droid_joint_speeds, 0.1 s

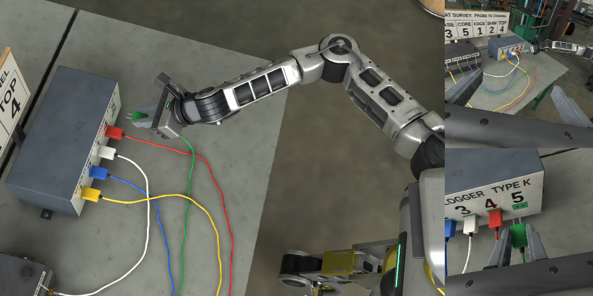R joints 78 46 -88 86 -137 50 57, 653 -252 78, 75 0 -66, 1 -100 0, 24. L joints 8 59 65 131 -56 93 1, 266 298 373, 63 -70 -33, -74 -67 1, 110. Torso joints 393. Camera 460 249 1108, -1 -42 -91, -97 -23 11

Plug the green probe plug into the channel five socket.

[-0.09, -0.17, -0.01, -0.43, 0.06, -0.25, -0.17, 1.00, 0.00, 0.00, 0.01, 0.01, 0.01, 0.00, 0.01, 0.00, 0.000]
